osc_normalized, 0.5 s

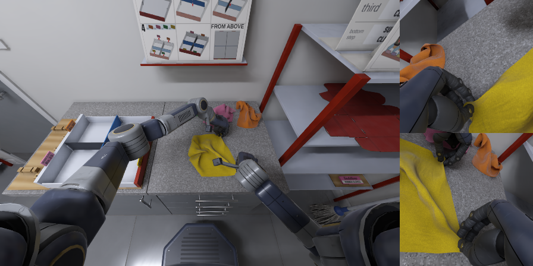R 375 -168 38, 0 0 -100, 94 -34 0, 0, tips 16 43 122, 24 58 124, 6 57 124, -10 43 56, -22 42 51. L 580 -107 13, 0 0 -100, -17 99 0, 0, tips 16 -46 121, 23 -58 124, 3 -51 122, -10 -41 58, -21 -41 52. Base. Head 0 52. Camera 107 -1 635, 61 0 -79, 0 -100 0

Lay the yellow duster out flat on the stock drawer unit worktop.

[0.005, 0.013, 0.045, 0.003, 0.003, 0.101, 1.00, 0.000, 0.000, 0.000, 0.000, 0.000, 0.000, 0.000, 0.000, 0.000, 0.000, 0.000, 0.000, 0.000, 0.000, 0.000, 0.004, 0.011, 0.113, 0.000, 0.000, 0.000, 1.00, 0.000, 0.000, 0.000, -0.002, 0.006, -0.002, 0.000, 0.000, 0.000, 0.001, -0.015, -0.011, 0.000, 0.000, 0.000, 0.000, 0.000, 0.000, 0.000, 0.000]
